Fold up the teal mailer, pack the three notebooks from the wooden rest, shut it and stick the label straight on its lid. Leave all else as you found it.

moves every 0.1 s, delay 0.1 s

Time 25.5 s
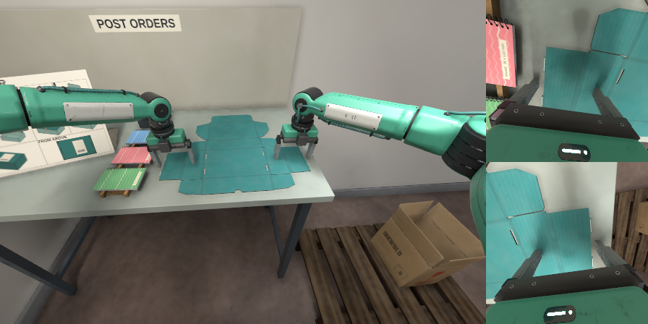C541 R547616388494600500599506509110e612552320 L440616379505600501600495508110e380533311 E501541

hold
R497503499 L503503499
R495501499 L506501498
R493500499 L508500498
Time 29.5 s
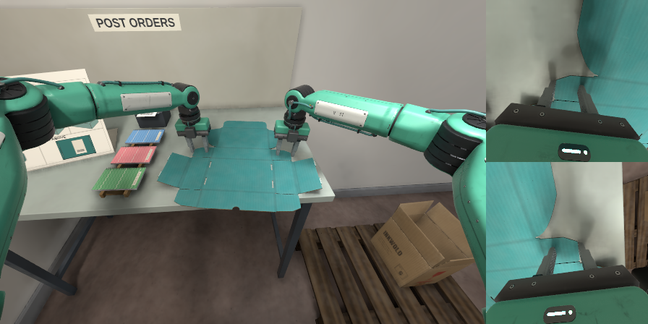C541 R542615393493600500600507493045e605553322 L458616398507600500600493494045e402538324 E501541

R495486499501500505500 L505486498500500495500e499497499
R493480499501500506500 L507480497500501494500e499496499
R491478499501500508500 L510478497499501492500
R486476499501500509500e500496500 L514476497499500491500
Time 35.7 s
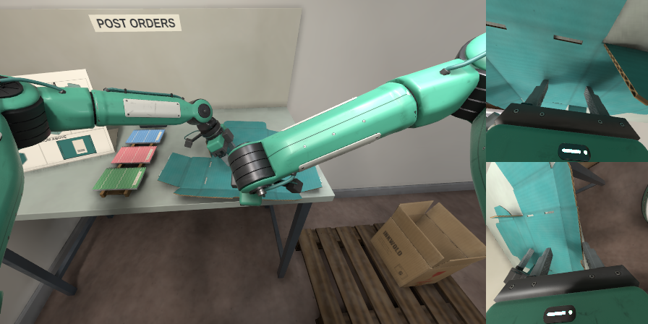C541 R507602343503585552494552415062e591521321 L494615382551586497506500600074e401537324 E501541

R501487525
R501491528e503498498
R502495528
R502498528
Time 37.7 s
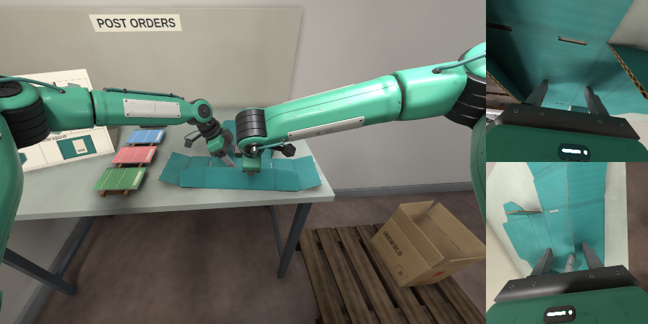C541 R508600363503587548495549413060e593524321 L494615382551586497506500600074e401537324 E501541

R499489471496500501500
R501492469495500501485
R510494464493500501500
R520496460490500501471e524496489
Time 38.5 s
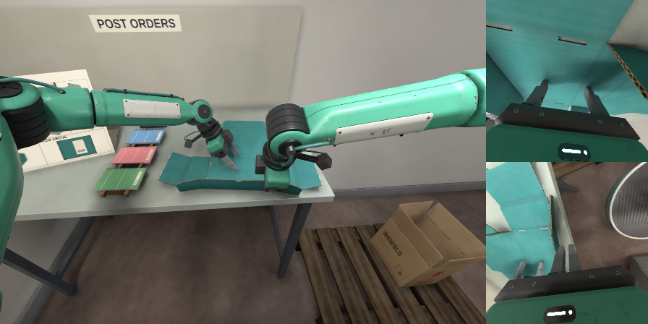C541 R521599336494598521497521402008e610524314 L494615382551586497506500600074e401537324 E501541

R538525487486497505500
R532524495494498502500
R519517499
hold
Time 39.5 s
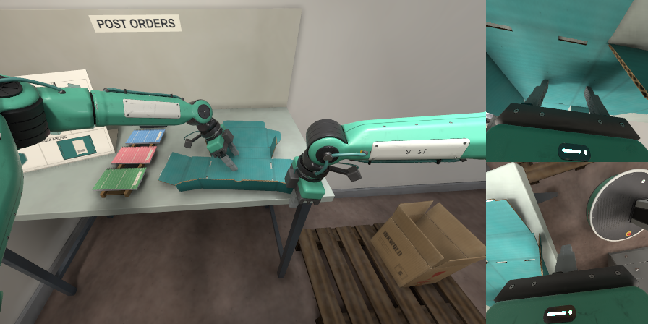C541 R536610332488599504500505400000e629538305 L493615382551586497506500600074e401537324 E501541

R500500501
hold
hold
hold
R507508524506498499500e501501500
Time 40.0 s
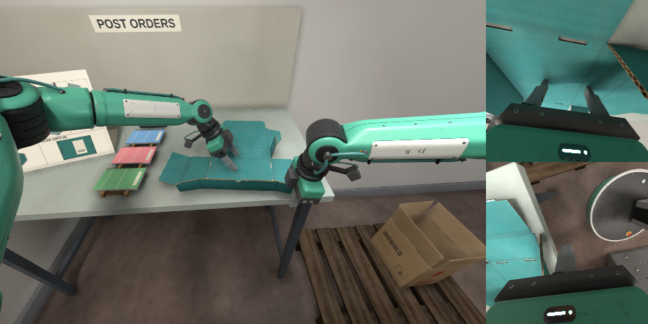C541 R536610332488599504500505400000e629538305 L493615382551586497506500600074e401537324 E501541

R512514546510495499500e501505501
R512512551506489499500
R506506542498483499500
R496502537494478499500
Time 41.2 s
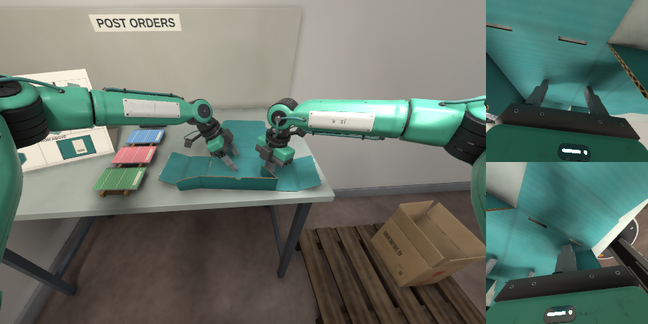C541 R520614361487598488566499424000e606545322 L494615382551586497506500600074e401537324 E501541

R490500488496492502500
R501500499501498500500
R512499513506506499500
R523498521508510499500
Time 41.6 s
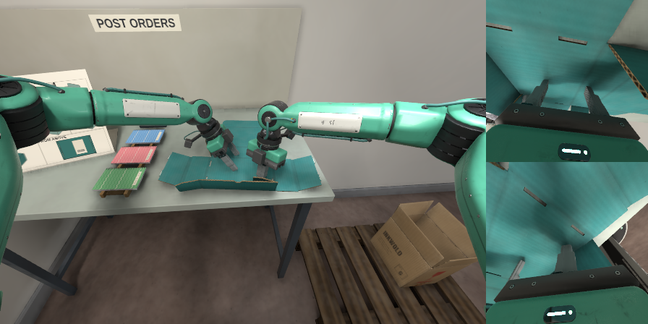C541 R516614357487598482573497432000e603546323 L494615381551586497506500600074e401537324 E501541

R528499524508511499500 L500506499500501501491
R526499527507509499500 L496489501500500502500
R518497530505508500500 L489471502500499502485e497483494
R499494526500512504500 L477458493501500505500e489469486
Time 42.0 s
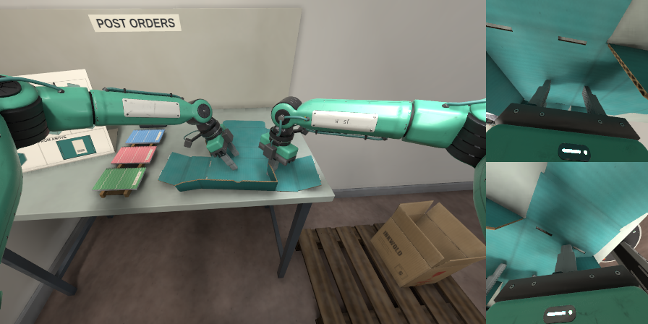C542 R527614368487599495562504421000e609545319 L492612381550587497506500600055e400534322 E501541

R481492519497518509521 L464460479502501510486
R471494514495522512500 L455469468503502514500
R469497513494524514540 L449477461503502517487e472472471
R470498511494524514527 L448482457503502519500e472476469
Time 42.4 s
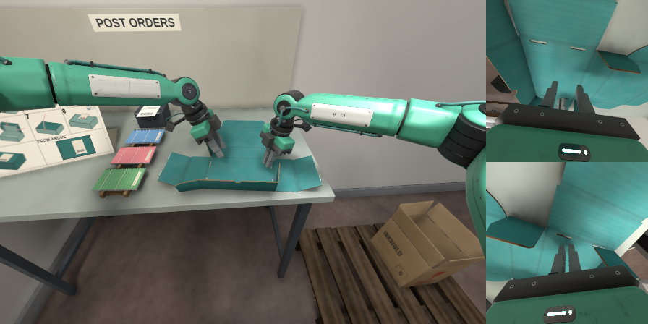C541 R521612376476597495542506410019e607547321 L480599375539592499507498600037e393522314 E501541

R471499510495522513528e492509505 L450483456503503518486e475476467
R473498509495521512500 L460487448502502514500
R475499509495519511508 L472495441501501510490
R483503506497514508500 L486512444e476507482
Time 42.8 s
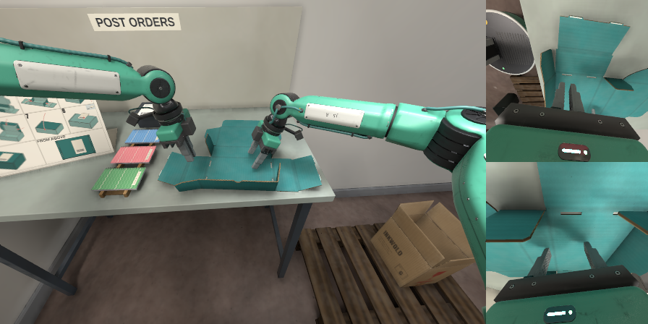C541 R507611381455590499506502400074e603551323 L459592353515599503510495599000e378510296 E501541

R490509503498508505500 L494527453e480517493
R496513501 L498543471
R499513500500501501500 L499548492500501501500e498526517
R501509499 L497540517505502500500e499530518
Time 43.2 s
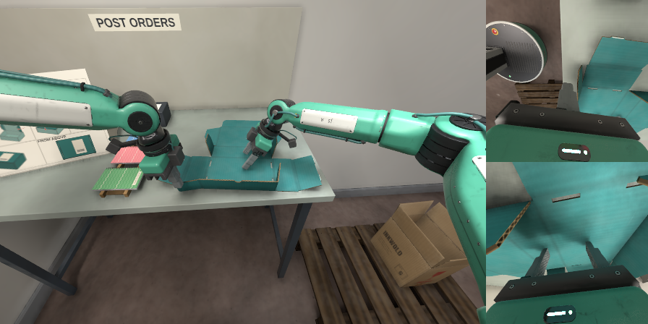C541 R504614383450587502496499400074e602554324 L457602338513599503511495599000e373515295 E501541

L495526536510504500500e495531513
L496512542506510500500e500528514
R501509499 L500504539499516501500
L508501536495521501500
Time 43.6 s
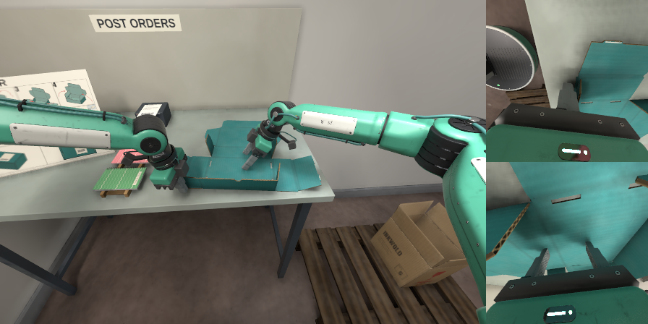C541 R504614383449586502495500400074e603555324 L455614352513599509521488597000e373529304 E501541

L517500532494524501500
L527499526496525501500
L534499517497524500500
L538499505496523499500e535505524
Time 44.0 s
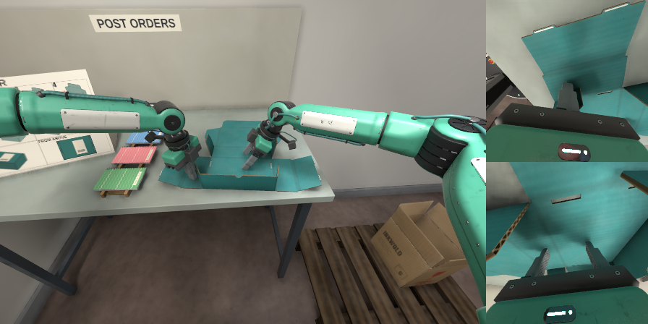C541 R503614383449586502495500400074e603555324 L462615364512599497553496585000e386534315 E501541

L537500495495520499500
L531499488494516499500
L524500484492513499500
L515499484493511499500
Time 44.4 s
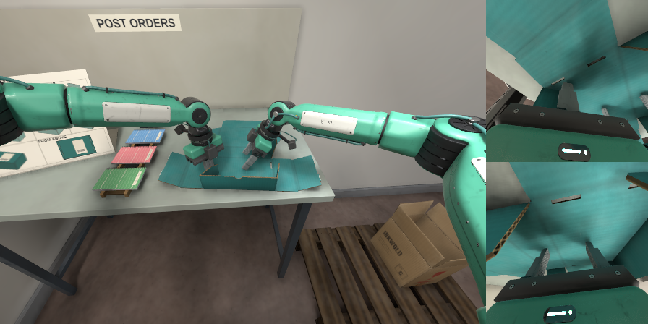C541 R503614383449586502495500400074e602555324 L476615361511598486573502568000e396535321 E501541

L510500487496509498500
L499499500501501499500
L489499513506493500500
L480499522508489501500e489494493
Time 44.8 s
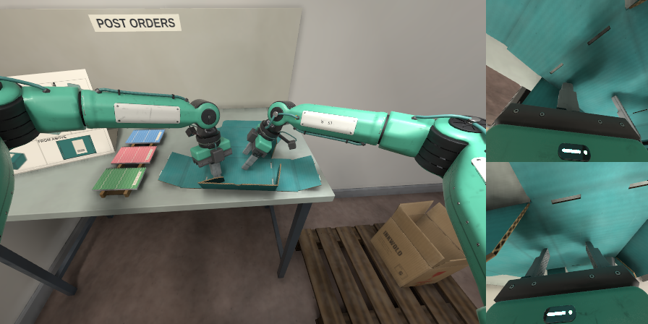C541 R503614383449586502495500400074e603555324 L478614359511598482578503562000e396536321 E501541

R501507499500500498494 L476499526508490501500e489495493
R504496498 L478498531507492501500e493499496
R506483497500500499487 L483494531505494500510e498500499
R508467497 L491478520503496500500
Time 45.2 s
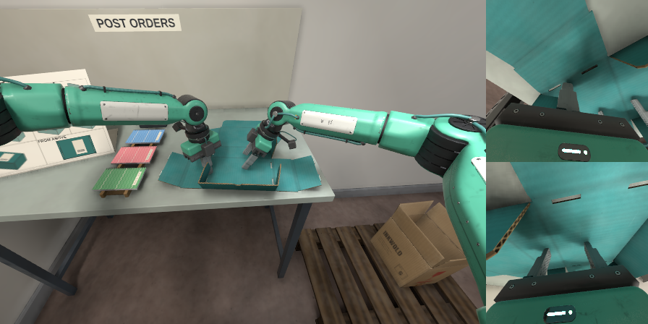C542 R504613383450587502495499400059e604553323 L470614370512599494569496572000e393534318 E501541

R509458495 L497458507502499500520
R511456493501500499500 L500446502500503500500
R513460492502500497500 L501447506498507500504e510483499
R518471486506501492500 L502467518496516500500e522494509
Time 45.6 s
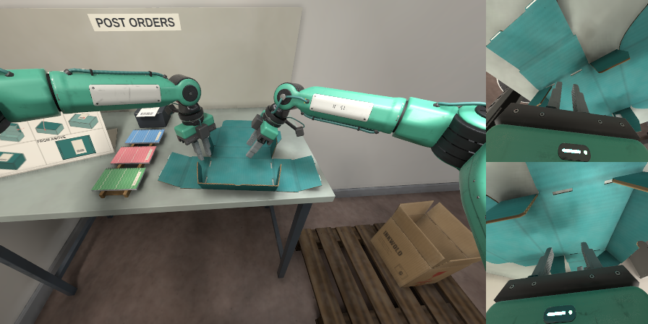C541 R507599381450587503495500400057e607547321 L468600374512599496569495572021e392530317 E501541

R523481479510502488507 L504488528495525499504
R526490475512503485500 L504501533494529499500
R527495473513503484507 L503503535493530499507
R527498472513503483500 L503504535493531500500
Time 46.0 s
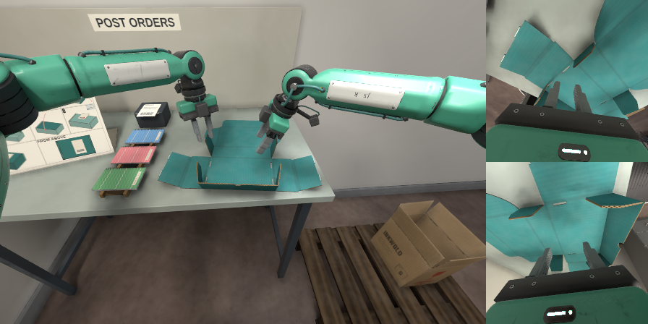C542 R517590372467593517493516402071e615532313 L469592386509598483590499544036e408533325 E501541

R526498473513503484505e506473485 L503504533494530500500
R522497477511503486500e504476487 L502503529495526499500
R517497480509502488500e501482491 L501503525496522499500
R511498487505501492500e500489495 L500502517498516500500
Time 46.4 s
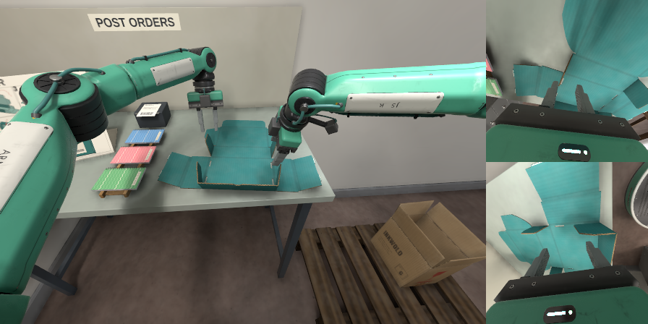C542 R527589362488593535494534406076e618522307 L469593400502595470600500506036e432541332 E501541

R505499494e499497499
R501499498500500499500 L499500500
hold
hold
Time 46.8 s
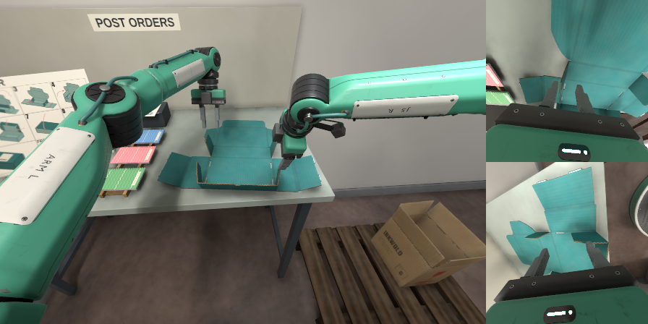C542 R529589360493592538496537407076e618520306 L470594403499595469600500495036e438543332 E501541

hold
hold
R499500498 L499499497
L498499496
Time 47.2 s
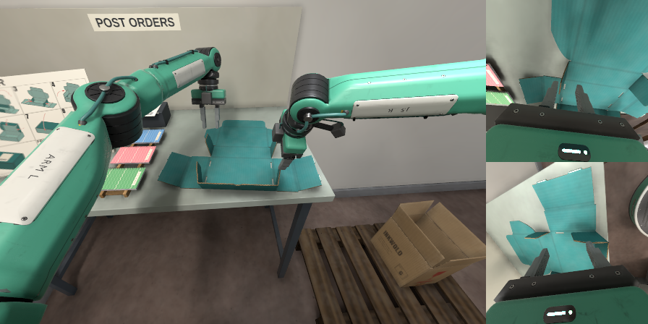C542 R529589360493592538496537407076e618520306 L470594403498595469600500495036e438543332 E501541

R499499498
hold
hold
R500506495 L498507495500500500497
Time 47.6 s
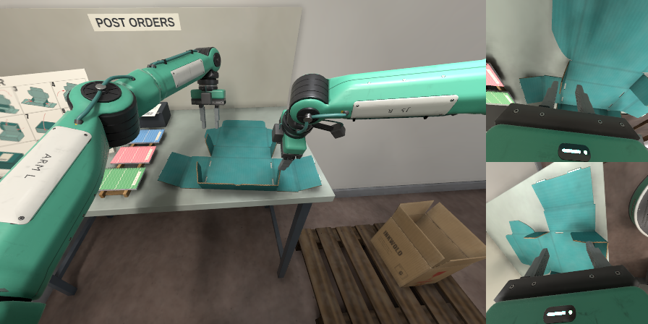C542 R529589360493592538496537407076e618520306 L469594403498595469600500495036e437543332 E501541

R500513492 L497514491500500500494
R499514493 L497518490
R499510498 L498517491500499500492
R499505507 L499514493e497505502
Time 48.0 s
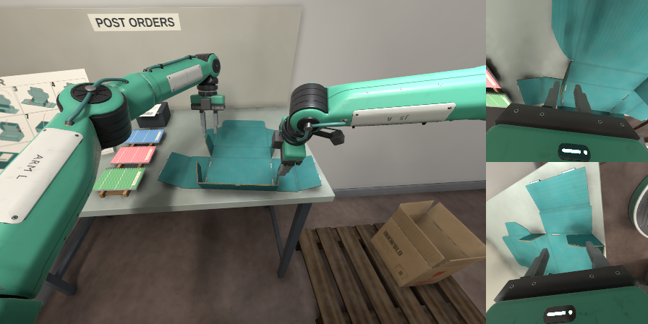C542 R529593358493592538496537407076e618522307 L469600400498595469600500495022e430544332 E501541

R500503515 L499510495500500500488
R499505519 L500505497
R499507519 L500502498500500500490
R498508512
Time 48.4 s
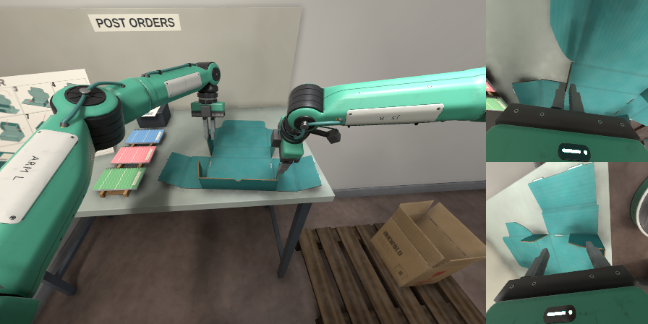C541 R529594363493593537496537407075e617524309 L468603399498595469600501496010e429545332 E501541

R498508504 L499499499501500500500
R498506499 L498497497506500500500
L498495494511500499500
L497494490517500499500
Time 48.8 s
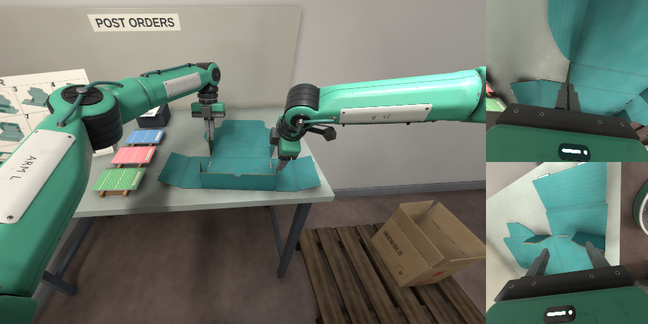C541 R529596367493593537496537407074e615525310 L469603399499596472600500496002e426544332 E501541

L497493488521500499500
L497493485525500499500e453475480
L498494483529500499500
L498495480531501499500
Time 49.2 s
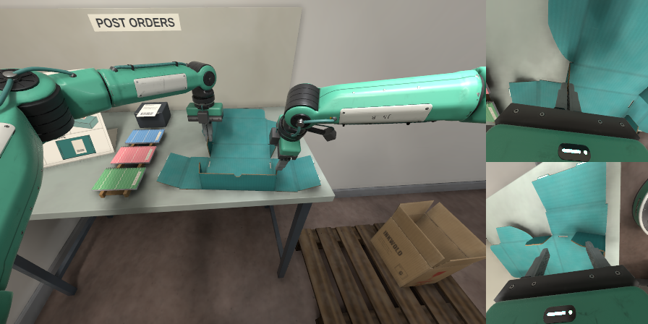C541 R529596366492593537496537407075e616525310 L468601394500600506600501497002e402531322 E501541

L498497479530501498500
L499501478528501498500
L499504477525501499500
L500508477517501500500
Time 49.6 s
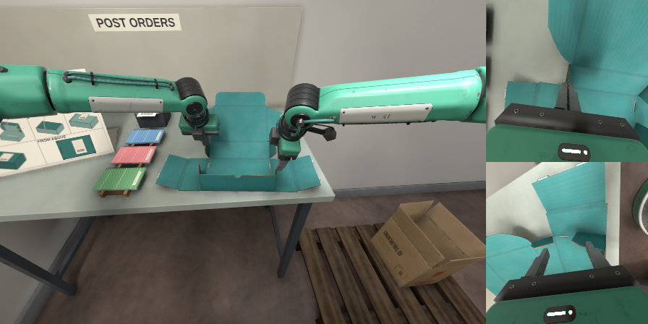C541 R529596367492593537496537407075e616525310 L468599387501589545600500497002e391527315 E501541

L500512478511501500500e491503496
L500516480506501500500
L500518482503501500500
L500519485
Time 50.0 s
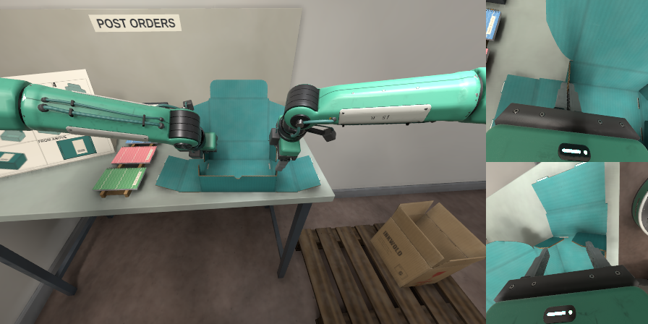C541 R529596367493593537496537407075e616525311 L468601380502577564600500497003e386527313 E501541

R500506500499500500500 L500518489
R501509502490500500500 L501514494
R501511502481500500500 L501510498497501500500
R500512502477500500500
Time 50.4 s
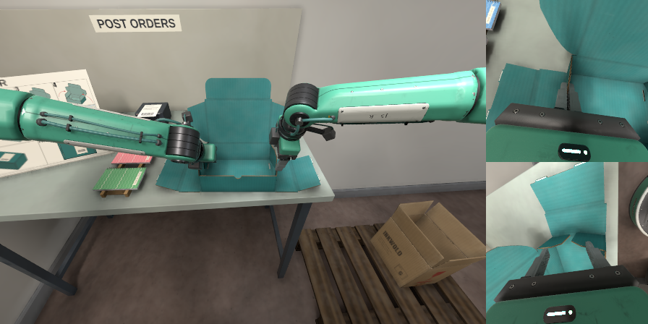C541 R529597367492595531496531405075e615526312 L468606375502575566600500497003e385529313 E501541

R500510501479500501500
R500506500486500501500
R500503500493500500500 L501506501498501500510
R500504500497500500500 L501506502498501500508
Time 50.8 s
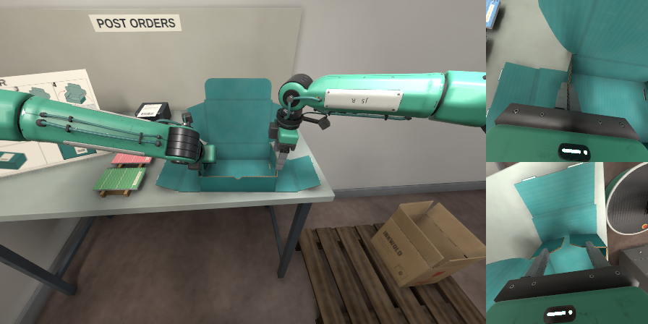C541 R529599368491600502496502400076e610531316 L468606374502575566600500496005e385530313 E501541

Re496500502 L500501502
L500491496
R500505500499500499495 L499482491e498488494
L499474487
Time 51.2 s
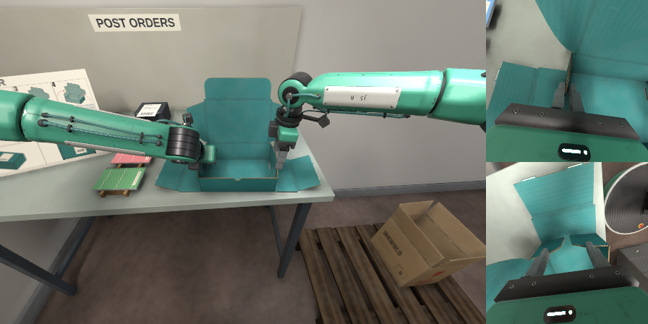C541 R529599367491600502496501400075e610530316 L468606374503576565600500496010e384529312 E501541

R500505499498500500491 L497471486499500500500
R499505499 L488474488495500498500
R499504499499500500500 L475480492491501496497
R498504499 L457488497486501492500e459507465
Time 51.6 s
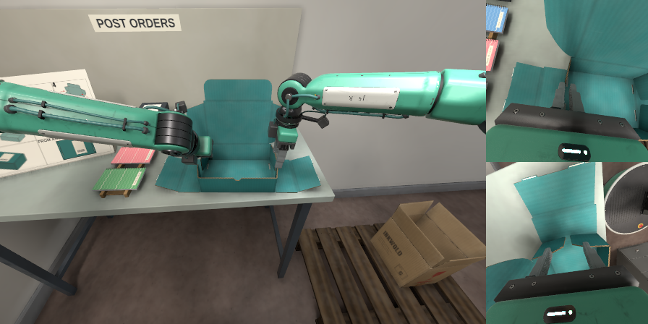C541 R528599368491600501496500400063e609531316 L465596369504578563600499495010e380524307 E501541

L444496502482502490495e454516460
L439504505481502489500e459525464
L441510507483502490500e467527470
R500507499 L449521509489501492500e477525479
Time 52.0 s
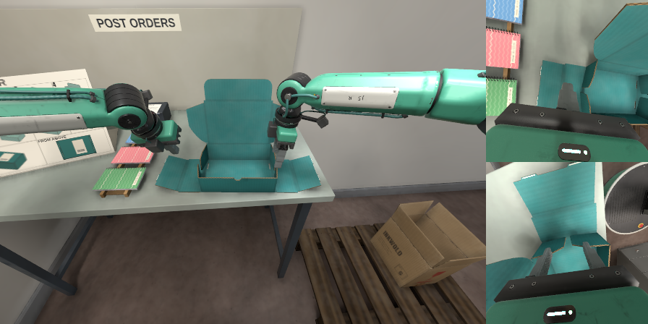C541 R528599368491600501496501400063e610530316 L445593369516589543599485495000e363529291 E501541

R500509499 L460527510496501495500e485522487
L478519506499500498500
L493507502
hold
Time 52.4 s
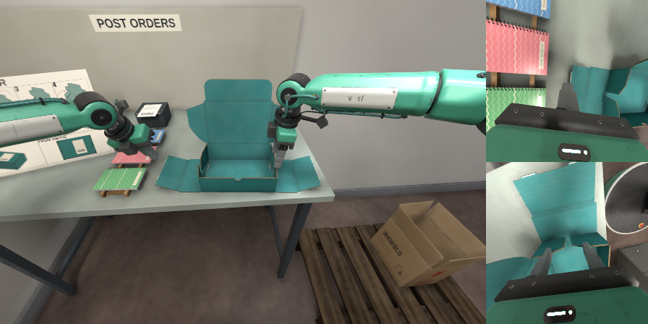C541 R528599368491600501496501400062e610531317 L427603372524591533597476496000e355538284 E501541

hold
hold
hold
L502499502
hold
